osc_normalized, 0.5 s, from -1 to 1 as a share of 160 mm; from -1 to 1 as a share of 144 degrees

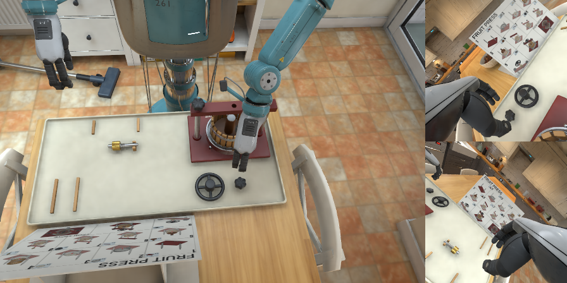R 422 -269 289, 0 0 -100, 100 0 0, 39, tips 15 20 124, 22 74 126, 4 73 125. L 586 139 139, -1 0 -100, -97 24 1, 48, tips 16 -15 124, 21 -78 125, 4 -78 125. Base. Camera 932 -12 860, -47 10 -88, 10 99 6

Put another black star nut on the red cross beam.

[0.000, 0.000, 0.000, 0.000, 0.000, 0.000, 0.19, 0.000, 0.000, 0.000, 0.000, 0.000, 0.000, 0.000, 0.000, 0.000, 0.184, 0.141, -0.347, -0.001, -0.002, 0.267, -0.01, 0.000, 0.000, 0.000, 0.000, 0.000, 0.000, 0.000, 0.000, 0.000, 0.000, 0.000, 0.000]
